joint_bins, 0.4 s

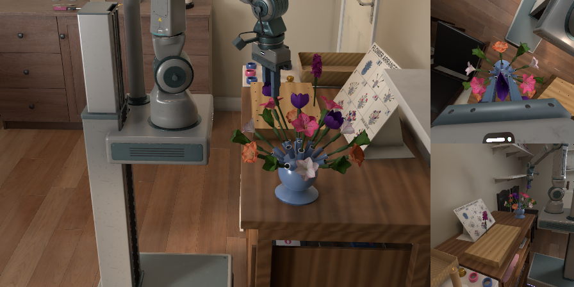R joints -11 -4 -49 121 1 60 111, 338 -212 344, 6 4 -100, -51 86 0, 24. Torso joints 530. Base. Camera 242 -1600 889, -3 89 -45, 100 4 0

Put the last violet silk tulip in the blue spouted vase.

131 137 124 137 137 114 117 35 128 128 128 128
